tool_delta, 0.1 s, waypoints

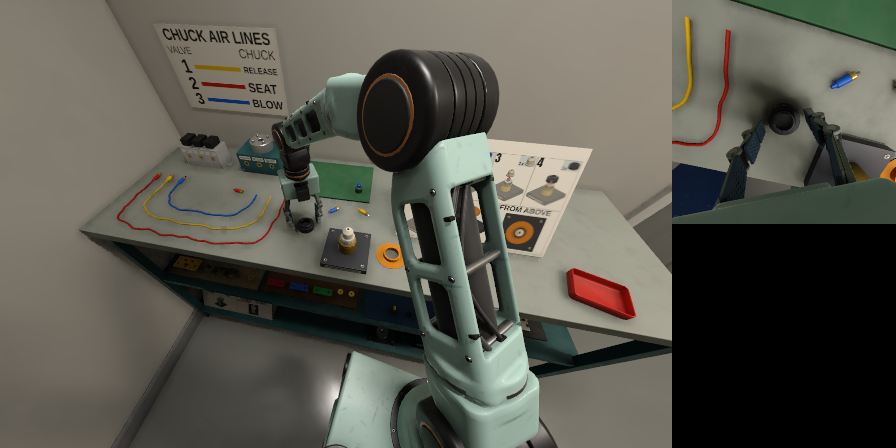R -97 532 470, 0 100 1, 95 0 33, 70. Base. Camera 567, 0 76 65, 100 0 0

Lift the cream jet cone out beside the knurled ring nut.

R499501477500499499476 B501501500
